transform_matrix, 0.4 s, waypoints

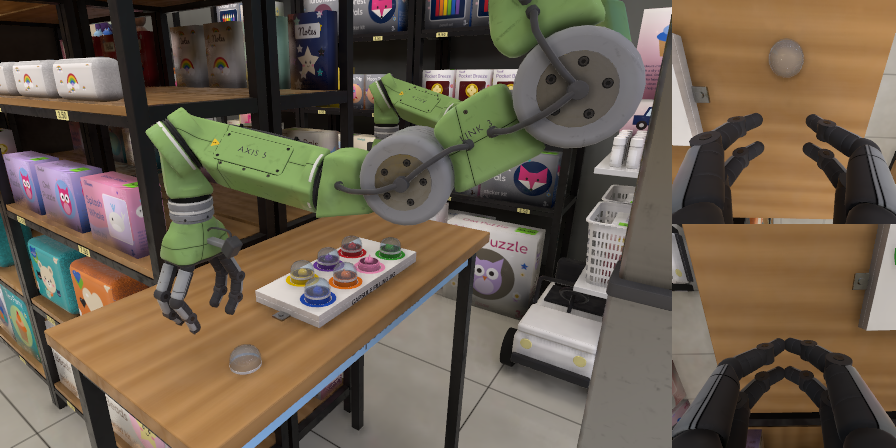R 484 -296 89, 0 0 -100, -1 100 0, 0, tips 18 -5 146, 18 8 146, -18 6 146, -18 -7 145. L 427 303 58, 0 0 -100, -1 100 0, 48, tips 19 32 147, 18 -32 147, -18 -31 147, -18 31 147. Base. Camera -101 649 403, 59 -74 -33, -79 -62 -2
right matrix: -1.000 -0.008 0.001 0.484 -0.008 1.000 -0.003 -0.296 -0.001 -0.003 -1.000 0.089; gripper: 0.000; thumb: 0.018 -0.005 0.146; index: 0.018 0.008 0.146; middle: -0.018 0.006 0.146; ring: -0.018 -0.007 0.145
left matrix: -1.000 -0.006 -0.001 0.427 -0.006 1.000 -0.002 0.303 0.001 -0.002 -1.000 0.058; gripper: 0.048; thumb: 0.019 0.032 0.147; index: 0.018 -0.032 0.147; middle: -0.018 -0.031 0.147; ring: -0.018 0.031 0.147
base: 0.000 0.000 0.000

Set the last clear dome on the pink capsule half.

right matrix: -1.000 -0.008 0.001 0.486 -0.008 1.000 -0.003 -0.296 -0.001 -0.003 -1.000 0.089; thumb: 0.018 -0.003 0.144; index: 0.018 0.004 0.145; middle: -0.018 0.003 0.144; ring: -0.018 -0.003 0.144
left matrix: -1.000 -0.006 -0.001 0.429 -0.006 1.000 -0.002 0.303 0.001 -0.002 -1.000 0.058
base: -0.044 0.000 0.000
